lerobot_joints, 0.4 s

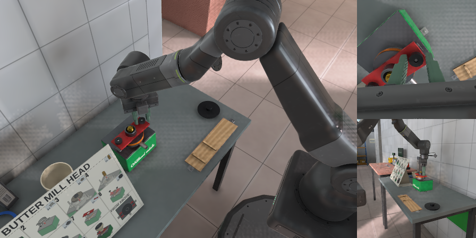R joints -10 55 69 0 56 -130, 659 37 146, 0 0 -100, -65 -76 0, 30. Torso joints 412. Base. Camera 284 482 868, 29 -55 -78, -87 -50 3
{"j1.pos": -9.8, "j2.pos": 55.4, "j3.pos": 68.8, "j4.pos": -0.1, "j5.pos": 55.9, "j6.pos": -129.9, "grip.pos": 27, "t1.pos": 412.2, "forward.pos": 0.0, "left.pos": 0.0, "turn_left.pos": 0.0}

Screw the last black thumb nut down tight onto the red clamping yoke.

{"j1.pos": -9.8, "j2.pos": 55.5, "j3.pos": 68.7, "j4.pos": -0.2, "j5.pos": 55.9, "j6.pos": -140.7, "grip.pos": 27, "t1.pos": 412.2, "forward.pos": 0.2, "left.pos": 0.2, "turn_left.pos": 0.0}
